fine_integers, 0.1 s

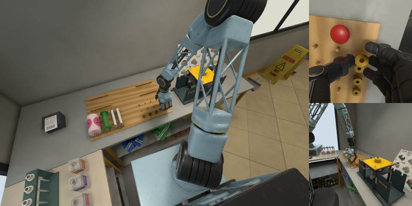R 541 -74 75, 0 0 -100, -99 -12 0, 25, tips 0 -22 175, 30 17 176, 0 25 178, -30 17 176. Base. Head -19 53. Camera 10 179 888, 57 -20 -80, -33 -94 0
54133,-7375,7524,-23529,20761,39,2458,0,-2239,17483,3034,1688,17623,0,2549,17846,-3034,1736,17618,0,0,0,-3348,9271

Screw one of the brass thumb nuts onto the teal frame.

55187,-9539,12013,-23071,21269,39,958,0,-1526,17190,3034,1675,17628,0,1348,17546,-3034,1637,17619,1,0,1,-3349,9270
